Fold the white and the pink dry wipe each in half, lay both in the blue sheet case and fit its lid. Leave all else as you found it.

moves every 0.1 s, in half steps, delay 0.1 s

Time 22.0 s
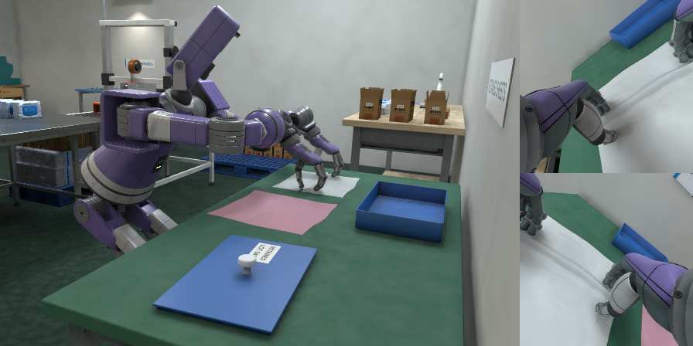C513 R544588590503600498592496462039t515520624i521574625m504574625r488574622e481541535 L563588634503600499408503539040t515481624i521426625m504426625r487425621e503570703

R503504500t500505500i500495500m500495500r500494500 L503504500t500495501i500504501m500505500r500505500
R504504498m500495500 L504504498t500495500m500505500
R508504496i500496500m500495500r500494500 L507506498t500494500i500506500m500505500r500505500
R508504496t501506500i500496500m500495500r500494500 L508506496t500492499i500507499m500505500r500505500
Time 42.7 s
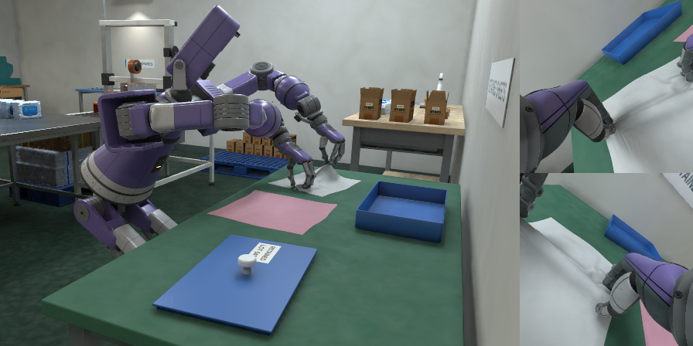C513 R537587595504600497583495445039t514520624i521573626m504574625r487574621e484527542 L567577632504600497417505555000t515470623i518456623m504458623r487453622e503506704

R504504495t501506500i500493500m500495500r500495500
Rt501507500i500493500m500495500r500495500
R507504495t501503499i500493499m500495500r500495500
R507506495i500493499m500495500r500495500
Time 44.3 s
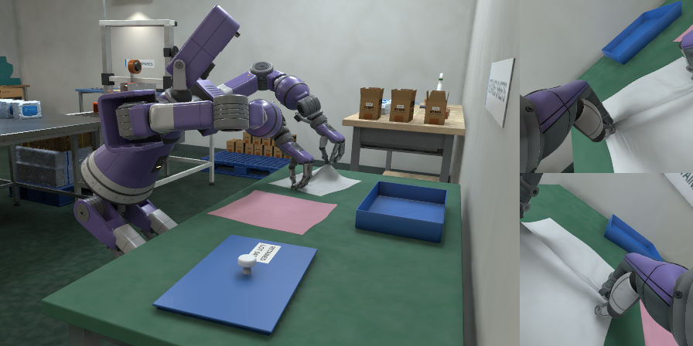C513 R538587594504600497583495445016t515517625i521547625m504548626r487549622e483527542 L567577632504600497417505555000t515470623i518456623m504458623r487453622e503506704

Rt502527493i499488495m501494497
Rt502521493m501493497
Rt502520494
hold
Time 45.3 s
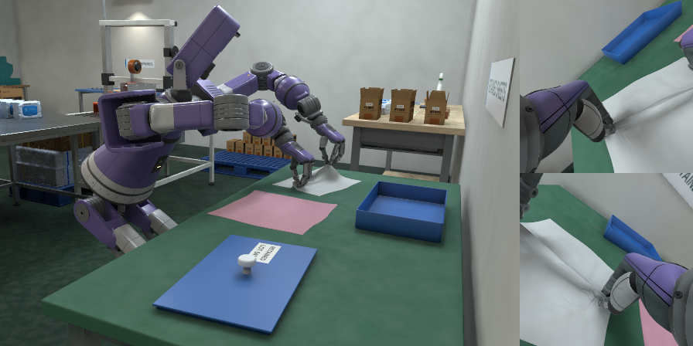C513 R539586594504600496583495445000t514531624i518545623m504545624r487547622e483526542 L567577632504600497417505555000t515470623i518456623m504458623r487453622e503506704

R500462500
R500466500
R500474500
hold
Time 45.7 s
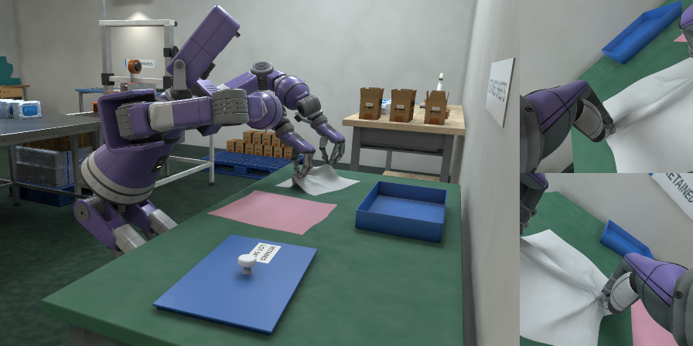C513 R539579594504600496583495445000t514531624i518545623m504545624r487547622e483523541 L567577632504600497417505555000t515470623i518456623m504458623r487453622e503506704

hold
hold
hold
R515492491e498488496 L514492488
R532482479 L530484478
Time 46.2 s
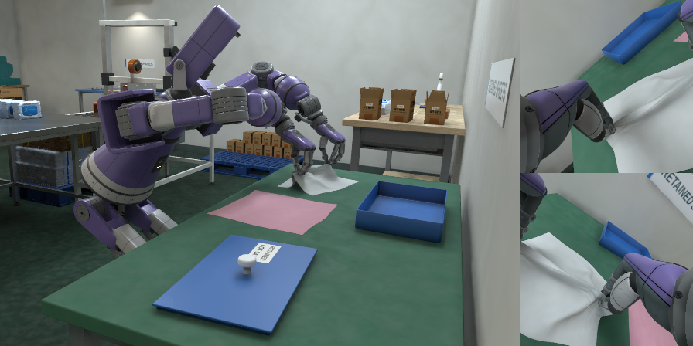C513 R539577594504600496583495445000t514531624i518545623m504545624r487547622e482522541 L567577632504600497417505555000t515470623i518456623m504458623r487453622e503506704

R552474465 L546476468
R564470456 L557468464
R570466454 L564466459
R570464454 L564464456
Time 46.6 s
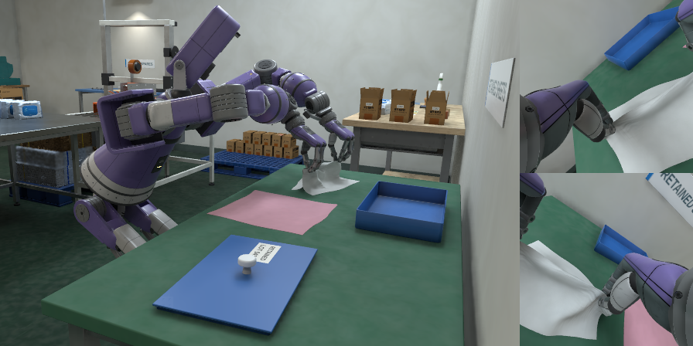C513 R548572587504600496583495445000t514531624i518545623m504545624r487547622e482520541 L576572626504600498417505555000t515470623i518456623m504458623r487453622e507503695

R569464456e500492510 L562464458
R564462456e502490514 L558462460
R549454468e502488517 L545456470
R532446479e501480518 L529446480
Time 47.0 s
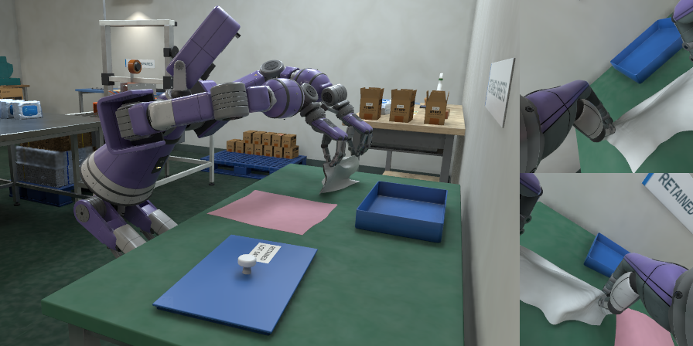C513 R562565578504600497583495445000t514531624i518545623m504545624r487547622e482519543 L589565618504600498417504555000t515470623i518456623m504458623r487453622e514504683

R516440490e497474516 L515442491e503500487
R507444498 L507444495e501502496
R500478500 L502478501
R493520505 L493520505
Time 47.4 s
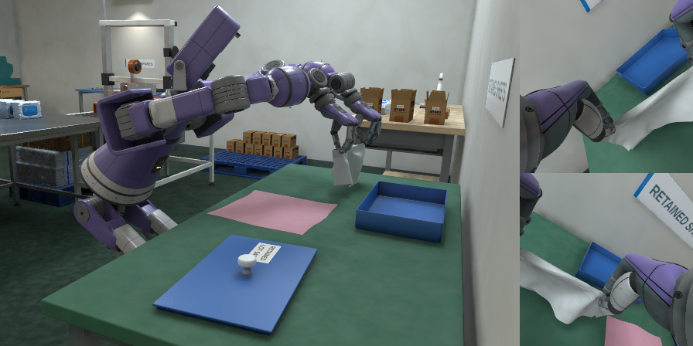C513 R567553575504600496583495445000t514531624i518545623m504545624r487547622e482514547 L593553615504600497417505555000t515470623i518456623m504458623r487453622e515504679

R480544512 L480544515
R466546524 L466544524
R451538532 L451536532
R443530539e492502481 L441530538
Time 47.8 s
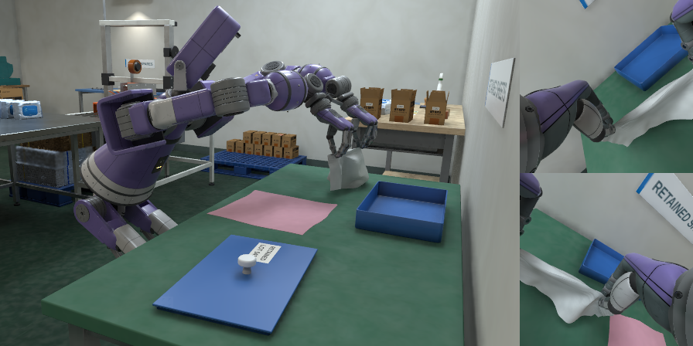C513 R563559578504600496583494445000t514531624i518545623m504545624r487547622e482517544 L589559617504600498417505555000t515470623i518456623m504458623r487453622e514505684

R440528539e493500484 L439530541
R440532539e496500492 L441532542
R441536538502500501500e499506494 L443536539
R444538537e501506498 L444538537
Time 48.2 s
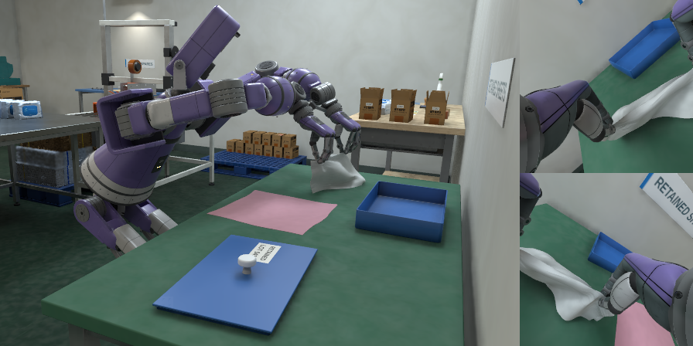C513 R551566586505600496583494445000t514531624i518545623m504545624r487547622e481517541 L577566625505600497417506555000t515470623i518456623m504458623r487453622e507505697

R447540534 L447538534
R448544535 L448544535
R454546532 L454546532
R459544529 L456546529
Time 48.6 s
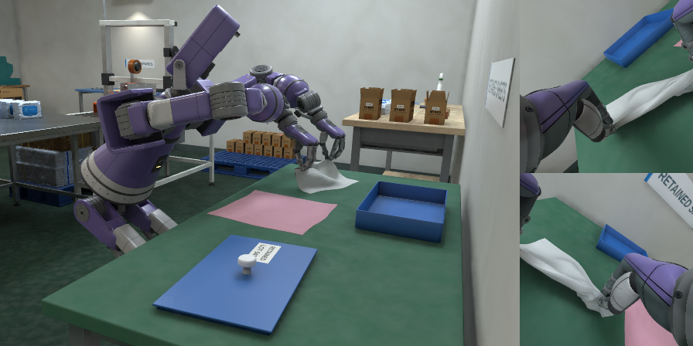C513 R540574593505600497583494445000t514531624i518545623m504545624r487547622e482519541 L566574633505600497417505555000t515470623i518456623m504458623r487453622e502509707

R464542522 L466542524
R473536517 L476534517
R483534512 L483532512
R489528507 L489530507
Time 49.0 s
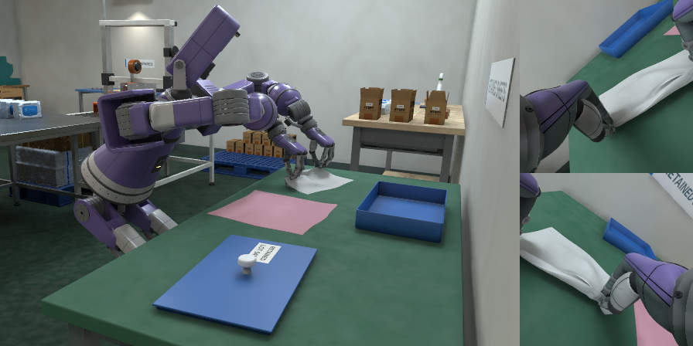C513 R532583598505600497583495445000t514531624i518545623m504545624r487547622e483524543 L558583638504600497417505555000t515470623i518456623m504458623r487453622e498516714

R495516503 L495518503
hold
R500502500
L500500500
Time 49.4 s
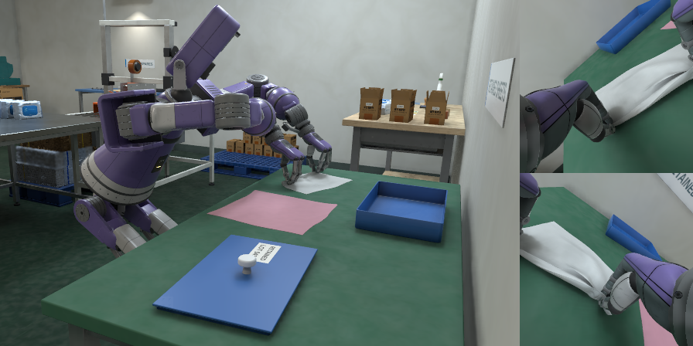C513 R531586599504600497583495445000t514531624i518545623m504545624r487547622e484526543 L557586639504600497417505555000t515470623i518456623m504458623r487453622e497518715

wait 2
Rt503518494i502492496m500498498r500502500 Lt501484495i502507497m500499500r500498500
R500500500t502509498i503503501m500509501r500509501e501492506 Lt501492498i502496501m500489502r500491500
Rt501497500i502519502m500516501r500516501 Lt500502501i502480503m499477504r500482500
Rt500492501i500522502m500519501r500518500 Lt499507501i500477502m500475503r499480500
Rt500489502i500520501m500516500 Li500480501m500483500r501486500
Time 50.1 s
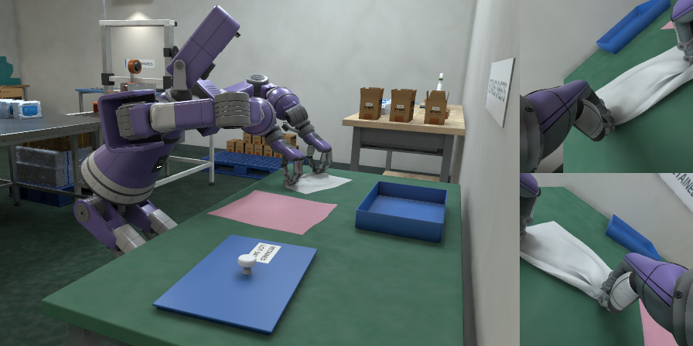C513 R531587599504600497583495445002t515534623i521550625m504553625r487555622e484525544 L557587639504600497417505555003t516467623i521451625m504447625r487445622e497518715

Rt500493501m500510500r500508499 Li500489500r501493500
Rt500498500i500503499 Lr501497500
Li500499500
hold
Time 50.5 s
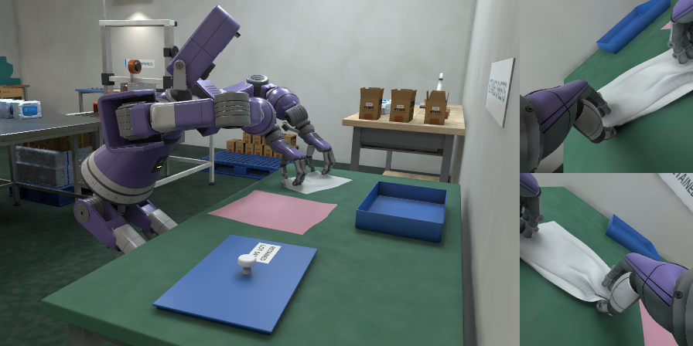C513 R531587599504600497583495445030t515524624i521570626m504569625r487569621e484525544 L557586639504600497417505555030t515476624i521431626m504431625r488431622e497518715

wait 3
R500498500
L500498500
R500492500 L500490500
R500478500 L500478500
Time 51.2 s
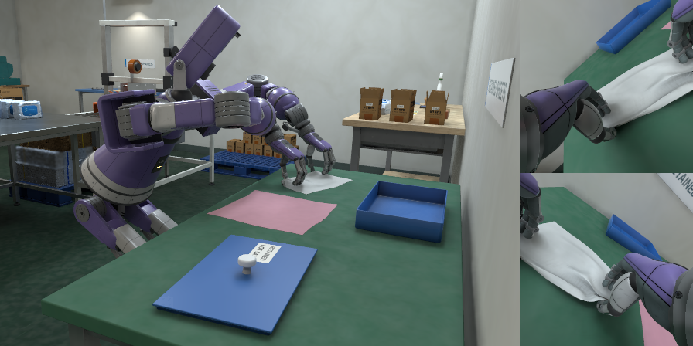C513 R531586599504600497583495445030t515524624i521569625m504569625r487569621e484525544 L557586639504600497417505555031t515476624i521431626m504430625r488430622e497518715

R500464500 L500466500
R500454500 L500456500
R500458500 L500456500
R500464500 L500462500
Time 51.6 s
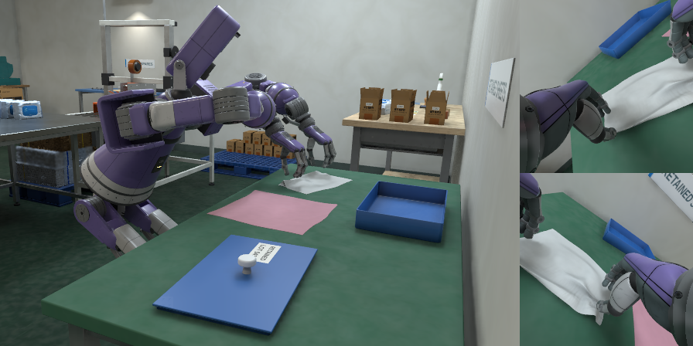C513 R531579599504600497583495445030t515524624i521569625m504569625r487569621e483522543 L557579639504600497417505555031t515476624i521431626m504430625r488430622e496516716

R501476498 L500476500
R500490500 L500490500
R500498500
hold
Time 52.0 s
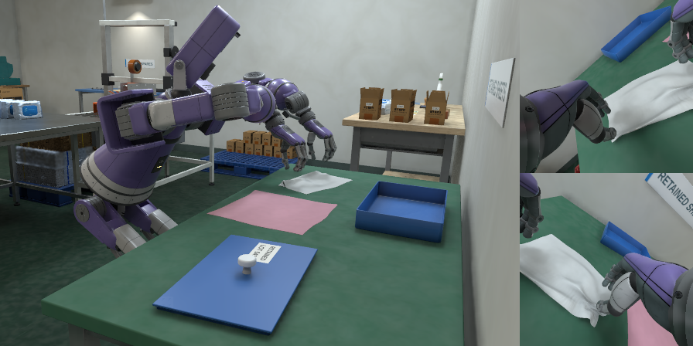C513 R531575599504600497583495445030t515524624i521569625m504569625r487569621e482519543 L557575639504600497417505555031t515476624i521431626m504430625r488430622e495515716

hold
R495500483t500494500i500506500m500507500r500507500 L494500482500498500500t500506500i500494499m500494500r500494500
R489498463500498500500t500490500i500510500m500510500r500510500e483492463 L486498463t500510500i500490499m500490500r500490500
R480498435e471490441 L478496438500498500500i500491500
R474496420500496500500e461494425 L470496422500498500500
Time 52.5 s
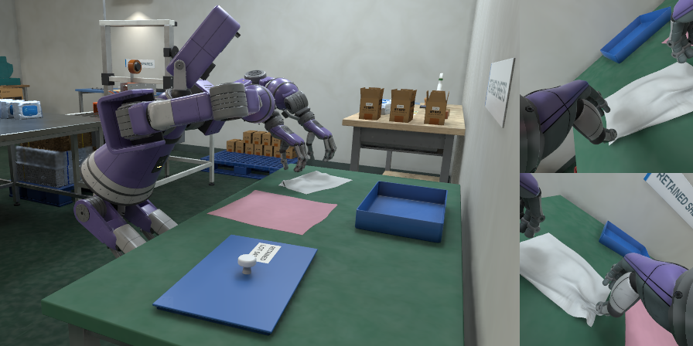C513 R530574596504600497584495445040t515520624i521574625m504575625r487575622e481519540 L556574635504600497416505555040t515481624i521426625m504425625r488425622e496513714

R470496407e448498412 L465496410500496500500e540452432
R468496400500496500500e436498407 L463496403500496500500
R466498396499496502500e428504408 L462500400500496500500
R468496397499496502500e421508413 L462498400498496499500
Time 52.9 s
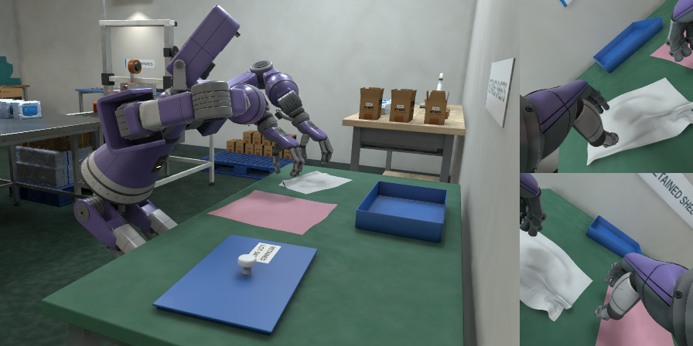C513 R524574577505600497585495447050t515515624i521579625m504579625r487579621e471518522 L549574618504600498415505553050t515486624i521421625m504421625r488420622e504503700

R468498397500496500500e413510420 L461500399500496500500e540486409
R466498396500496500500e407510425 L461500399500496500500e546514414
R468500397e402514434 L462500400e547532417
R470500407500498500500e407516446 L466500408498496499500e540536422
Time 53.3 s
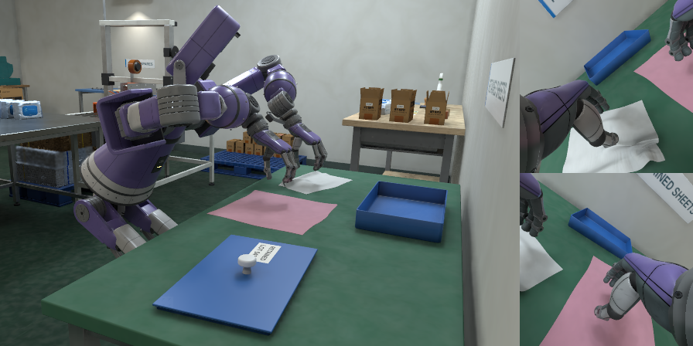C513 R517573555505600497587494450050t515514624i521579625m504579625r487579621e452520505 L541573596504600498414505550050t515486624i521421625m504421625r488420622e513500681

R479500440500498500500 L476500440e524524448
Le509512482
L500500500499500502500
hold
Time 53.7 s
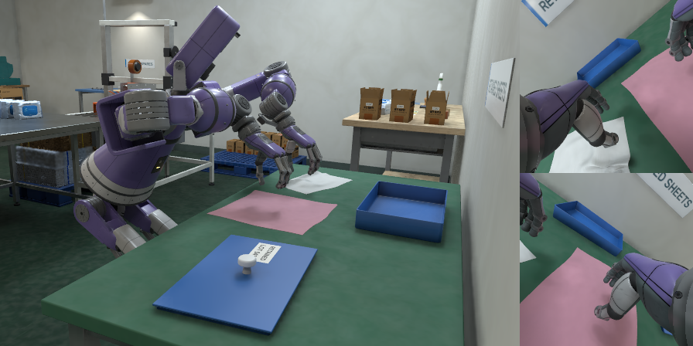C513 R513573542505600498587494451050t515514624i521579625m504579625r487579621e439522497 L536573583505600498413505549050t515486624i521421625m504421625r488420622e518505669

hold
hold
R500500503 L502500504 B500499500
R502500507 L504500508 B500497500
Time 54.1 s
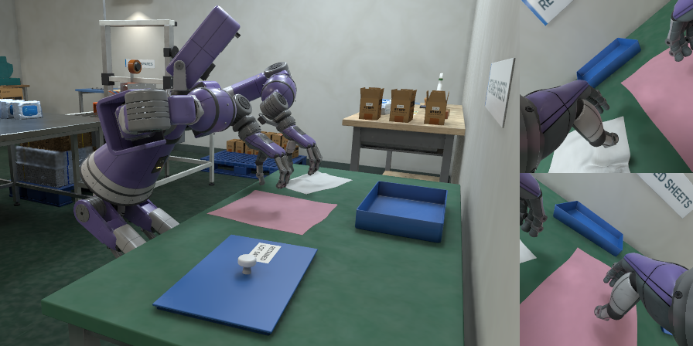C513 R513573542505600497587494451050t515514624i521579625m504579625r487579621e439522498 L536573584504600498413505549050t515486624i521421625m504421625r488420622e518505670

R505500509 L505500509 B500494500
R507500513 L507500513 B500492500
R509500518 L506500518 B500490500
R510500523 L508500522 B500489500
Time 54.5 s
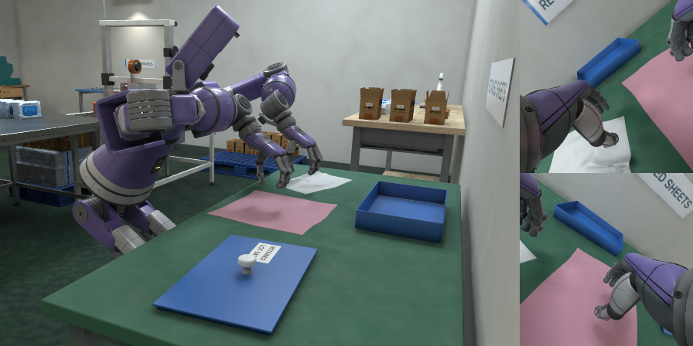C513 R513573542505600497587494451050t515514624i521579625m504579625r487579621e441522497 L536573584504600498413505549050t515486624i521421625m504421625r488420622e517506670

R510500526 L510500526 B500487500
R510502526 L511500527 B500486500
R513500528 L513500528 B500485500
R513500531 L513500528 B500484500
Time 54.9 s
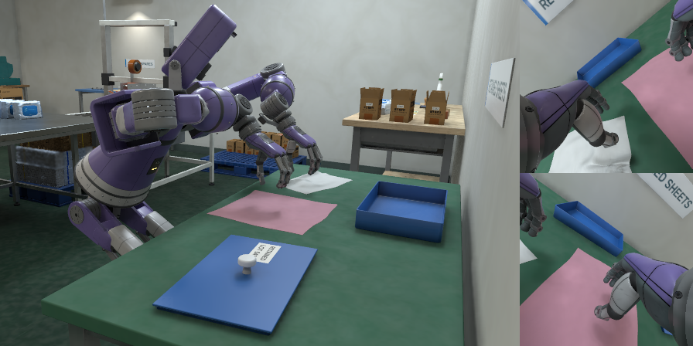C513 R513573543505600497587495451050t515514624i521579625m504579625r487579621e444522495 L536573584504600498413505549050t515486624i521421625m504421625r488420622e514506671

R513500531 L513500531 B500483500
R512500530e528490520 L513500531 B500483500
R512500530 L512500530 B500484500
R513500531 L512500530 B500484500
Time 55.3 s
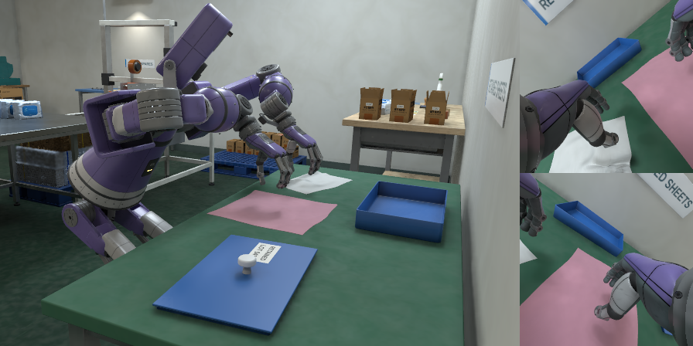C513 R513573543505600497587495451050t515514624i521579625m504579625r487579621e448521492 L536573584504600498413505549050t515486624i521421625m504421625r488420622e510508671

R511500527 L512500530 B500485500
R510500526 L511500524 B500487500
R510500523 L510500523 B500488500
R508500519 L508500519 B500490500
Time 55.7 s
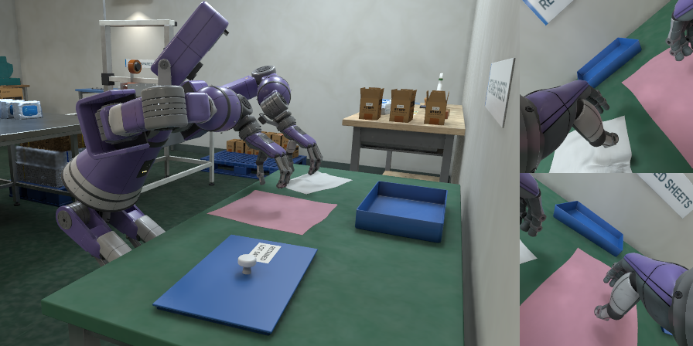C513 R513573543505600497587494451050t515514624i521579625m504579625r487579621e451520491 L536573584504600498413505549050t515486624i521421625m504421625r488420622e505509671

R507500516 L507500516e496514517 B500492500
R504500511 L504500511e497510513 B500494500
R504500508 L504500508 B500496500
hold
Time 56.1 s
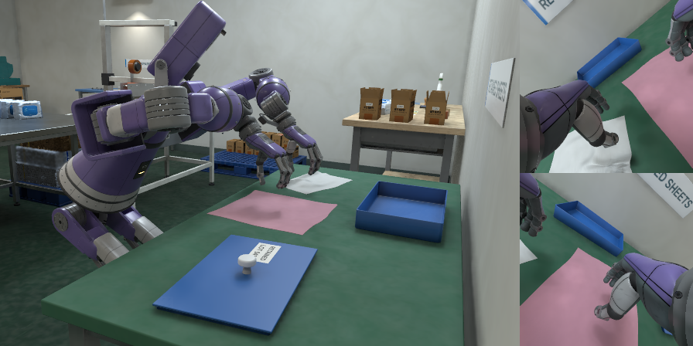C513 R513573543505600497587495451050t515514624i521579625m504579625r487579621e452520490 L536574584504600498413505549050t515486624i521421625m504421625r488420622e503511671

R502500501
hold
hold
L500500500
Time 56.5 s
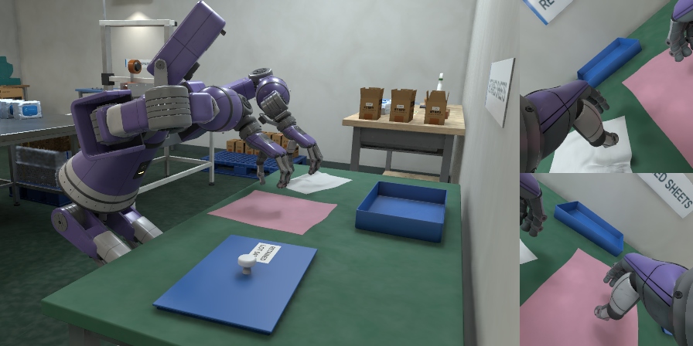C513 R513573543505600497587494451050t515514624i521579625m504579625r487579621e453520490 L536573584504600498413505549050t515486624i521421625m504421625r488420622e503511671

hold
hold
R485500455500498500500 L483500458
R471500412 L468500415500498500500
R464502394500498500500e406512432 L460504396
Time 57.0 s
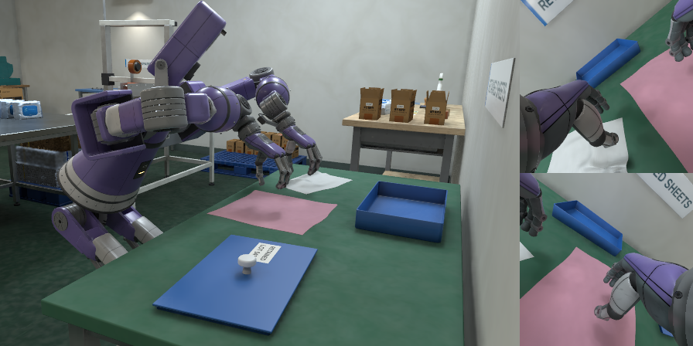C513 R512573538505600497587494452050t515514624i521579625m504579625r487579621e450520488 L534573580504600497413505549050t515486624i521421625m504421625r488420622e504510669

R469508408500496500500e413512445 L465508410500496500500e528498407
R477518427 L471518431e531530427
R483528445 L480528445e530548444
R489532460 L486534460e524552460
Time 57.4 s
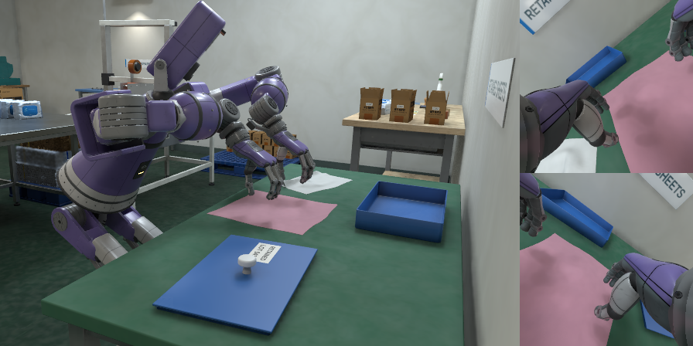C513 R506576520505600497588494454050t515514624i521579625m504579625r487579621e432524476 L528576562504600498412505547050t515486624i521421625m504421625r488420622e510509650

R491530472 L490530474e520556478
R494518488 L496518489e512540489
Le504516495
L500502500
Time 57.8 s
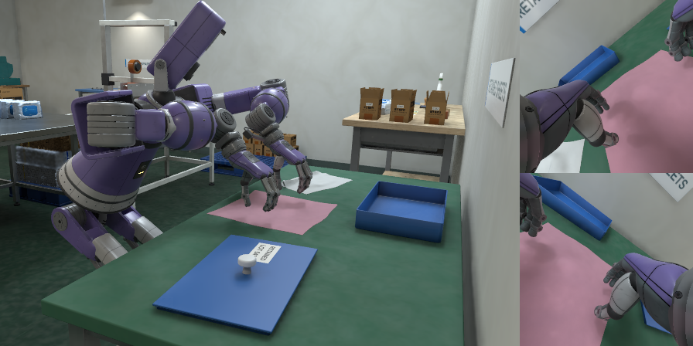C513 R504581515505600497588494454050t515514624i521579625m504579625r487579621e427527473 L526581557504600498412505547050t515486624i521421625m504420625r488420622e514519644

hold
R500502500 L499502502
R500512500 L499512502e503512500
R500524500 L497524500e507524498
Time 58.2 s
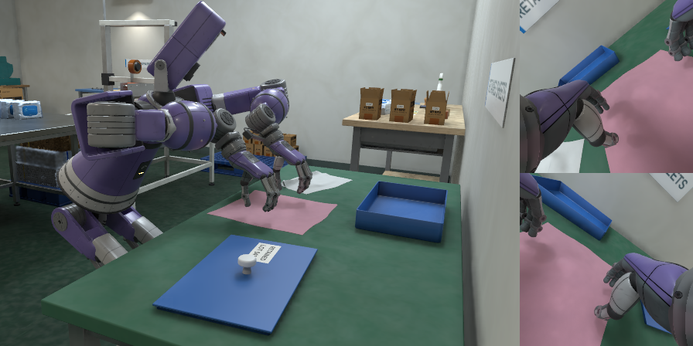C513 R504581515505600497588494453050t515514624i521579625m504579625r487579621e427527473 L526581557504600498412505547050t515486624i521421625m504420625r488420622e514519644

R500526500500498500500 L498526499e504524495
R500522500 L500522500e504524498
R498520499 L500518500
R500518500 L500518500
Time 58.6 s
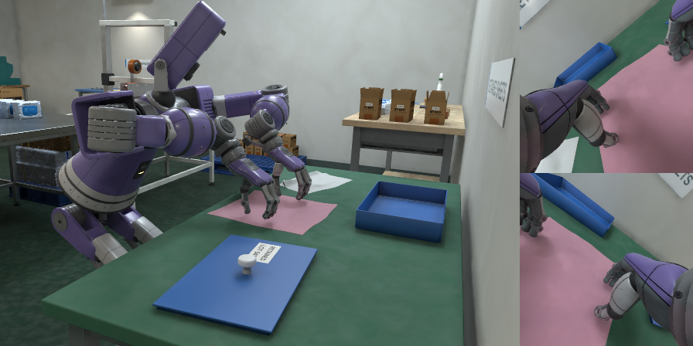C513 R504586515505600497589494454050t515514624i521579625m504579625r487579621e427529473 L526586557504600498412505547050t515486624i521421625m504420625r488420622e515524644

L500512500
L500506500500498500500
hold
hold
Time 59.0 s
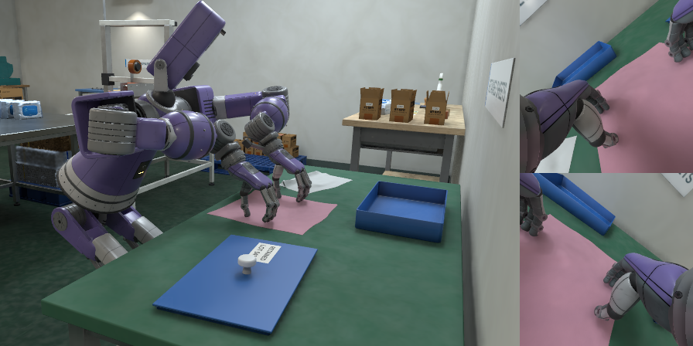C513 R504587515505600497589494454050t515515624i521579625m504579625r487579621e427531473 L526587557504600498411505546051t514486624i521421625m504420625r488420622e515525643

R504502498t500503500i500498500m500498500r500497500 L503504500t501497500i500503500m500502500r500503500
R508500496t500505500i500495500m500495500r500495500 L507504498t501495500i500505500m500505500r500505500e501512498
R509500495 L509504495i500505500r500505500e503518500
R509502495t500505500i500495500m500496500r500495500 L512504494t501499500i500505500m500504500r500505500e503518500
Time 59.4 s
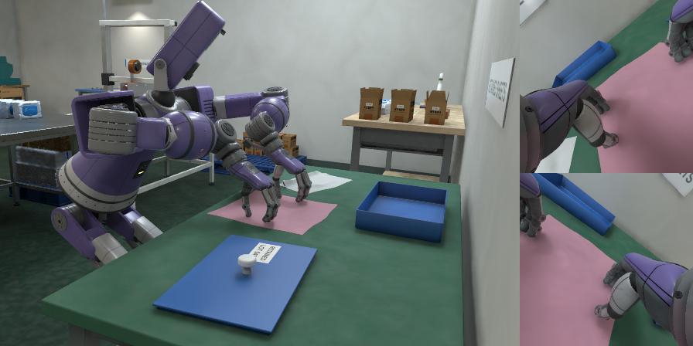C513 R505587515505600497589494454044t515517624i521576625m504576625r487576621e428530473 L526587557504600498411504546048t514487624i521424625m504424625r488424622e516526643

R509502495t500504500i500496500m500496500r500495500 L511504496i500505500m500504500r500505500e503516500
R511500493i500496500m500496500r500495500 L511504496t501499500i500505500m500504500r500505500e501514498
R509500495t500504500i500496500m500496500r500495500 L511504496t501498500i500505500m500504500r500505500e501516498
R509502495500500500500t500498500i500496500m500496500r500495500 L512504494i500505500m500504500r500505500e501516498
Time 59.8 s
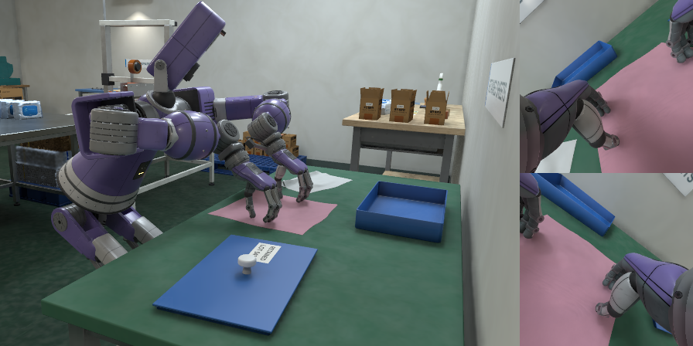C513 R507587514505600497589494454036t515521624i521571625m504571625r487570621e428531473 L528587556504600498411504546045t515489624i521430625m504429625r488429622e516529643

R508504496i500496500m500496500r500495500 L509504495i500505500m500504500r500505500e503524500
R509500495i500496500m500496500r500495500 L509504495i500505500m500504500r500505500e503528500
R511500496i500496500m500496500r500495500 L509504495i500505500m500504500r500505500e501532498
R511500496i500496500m500496500r500495500 L512504494t501496500i500506500m500504500r500505500e501534498
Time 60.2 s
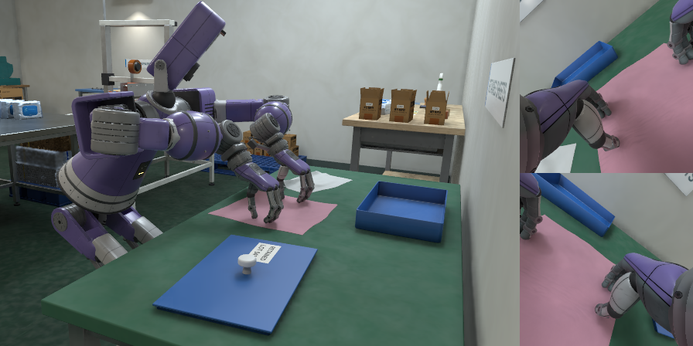C513 R508587513504600497589495454034t515518624i521566625m504566625r487564621e429531473 L530587555504600498411504546043t514493624i521436626m504433625r488436622e516533643

R509502495i500496500m500496500r500495500 L514504496i500506500m500504500r500505500e500530500
R508502493i500496500m500496500r500495500 L513504500i500506499m500504500r500505500e500520500
Ri500496500m500496500r500495500 Li500506500m500504501r500505500e499510502
Ri500495500m500495500r500495500 Li500505500m500504500r500505500
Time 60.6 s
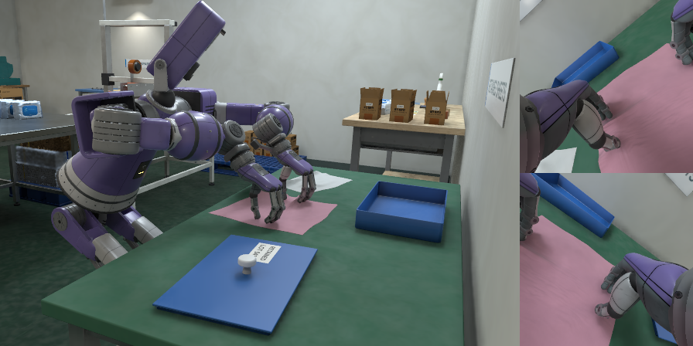C513 R510587512505600497589495454030t514517624i521561625m504561625r487558622e430530474 L532587555504600498411504546038t515494624i521444625m504438625r488442622e516538643

Ri500495500m500495500r500495500 Li500505500m500505500r500505500
Ri500495500m500495500r500495500 Li500506499m500506499r500505500
Ri500495500m500495500r500495500 Li500505499m500505500r500505500
Ri500495500m500495500r500495500 L503504500i500505499m500505500r500506500
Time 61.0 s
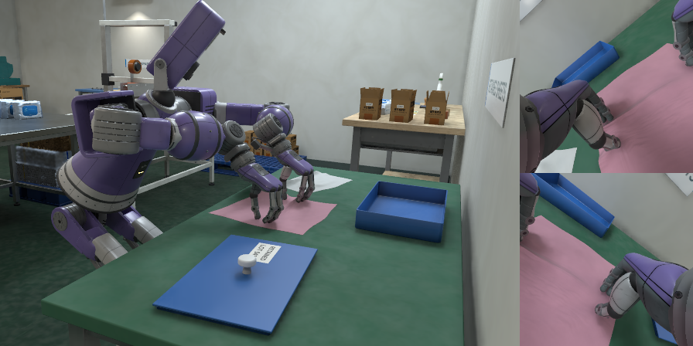C513 R510587512505600497589495454023t515518624i521556625m504556625r487552622e430530474 L532587555504600498411504546032t516494624i521450625m504444625r488448622e516539643

Ri500495500m500495500r500496500 Lm500504500
Ri500495499m500495500 Lm500505500
Ri500494499m500495500 Lm500505500
Rt501509499i500497499m500499499 Lt499490500i500499500m500503500
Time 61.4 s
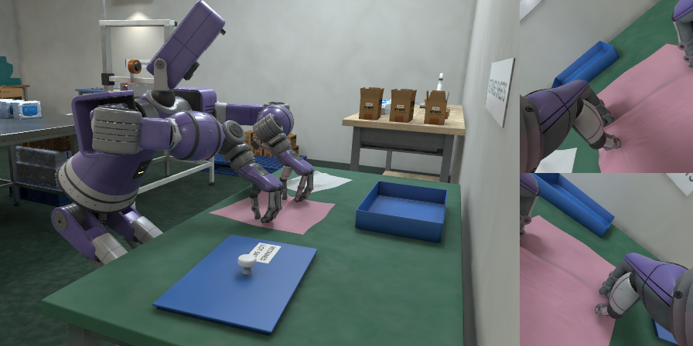C513 R510587512505600497589495454017t515518624i521549625m504549625r487547622e430530474 L532587555504600498411504546027t516494624i521453624m504450625r488453622e516539643

Rt501517498i500495498m500498498 Lt500481499i500504498m500501499
Rt500510500i500499500m500499500 Lt501472497i499508496m500503497
Rt500506501 Lt502467495i499509496m501505497
Rt500504501m500499501 Lt502474495m501506498
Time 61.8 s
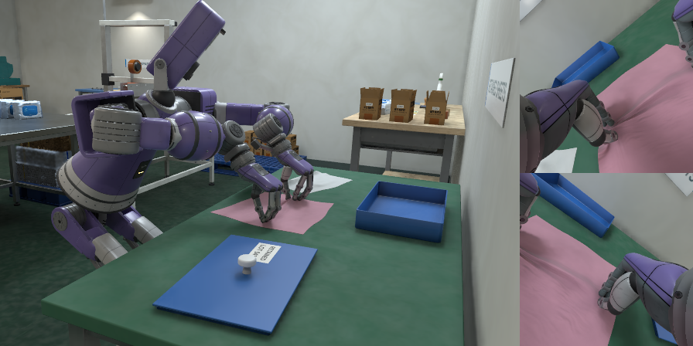C513 R510588512505600497589495454002t515530623i521546624m504547625r487547622e430530474 L532588555504600498411504546005t515477623i520462620m504453623r488453622e516539643

Rt500505500 Lm500505499
Rt500507500 Lt501480495
Lt501480494
Rt500505500 Lt501480494
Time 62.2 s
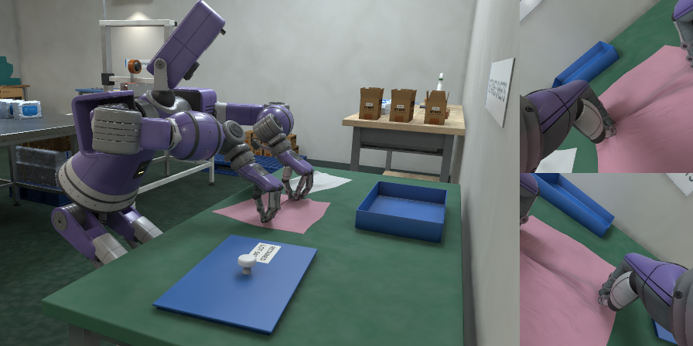C513 R510587512505600497589495454000t515535624i521547625m504546625r487547622e430530474 L532588555504600498411505546000t516474624i519459622m504458623r488453622e516539643

Rt500506500 Lt501480494
Rt500506500
R502490501t500507500 L502494501m501502499e500480500
R502476501t500508499 L501480498e501486498
